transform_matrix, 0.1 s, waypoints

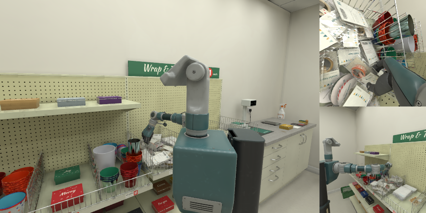R 437 -655 154, 22 -40 -89, 29 90 -33, 25, tips 15 27 124, 24 67 126, 7 67 125, -10 40 66, -21 39 60. Camera 49 501 616, 24 -96 -14, -97 -24 0
matrix: -0.932 0.292 0.216 0.437 0.187 0.896 -0.402 -0.655 -0.311 -0.335 -0.890 0.154; gripper: 0.025; thumb: 0.015 0.027 0.124; index: 0.024 0.067 0.126; middle: 0.007 0.067 0.125; ring: -0.010 0.040 0.066; little: -0.021 0.039 0.060

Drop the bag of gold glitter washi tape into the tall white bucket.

matrix: -0.927 0.302 0.221 0.431 0.177 0.874 -0.454 -0.653 -0.330 -0.382 -0.863 0.151; gripper: 0.028; thumb: 0.015 0.025 0.124; index: 0.024 0.068 0.126; middle: 0.007 0.069 0.125; ring: -0.010 0.040 0.065; little: -0.021 0.039 0.058
